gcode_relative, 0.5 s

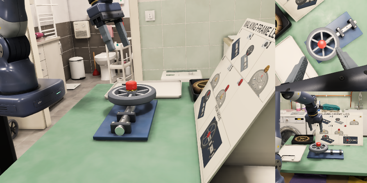R 548 -84 1064, 34 -5 -94, -17 -99 -1, 70. Base. Camera 869 -825 1170, -33 89 -30, 94 32 -7

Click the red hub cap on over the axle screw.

M2
